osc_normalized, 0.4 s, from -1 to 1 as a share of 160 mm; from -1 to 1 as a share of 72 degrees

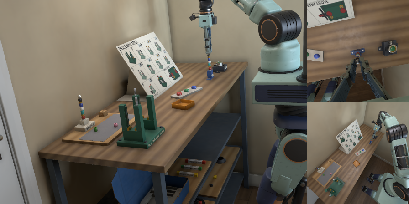R 444 -490 159, 0 -1 -100, 7 -100 1, 14. Base. Camera -129 1299 516, 44 -84 -31, -90 -43 -12

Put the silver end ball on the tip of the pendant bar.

[-0.002, 0.001, -0.001, 0.003, -0.004, -0.644, 0.86, 0.000, 0.000, 0.000]
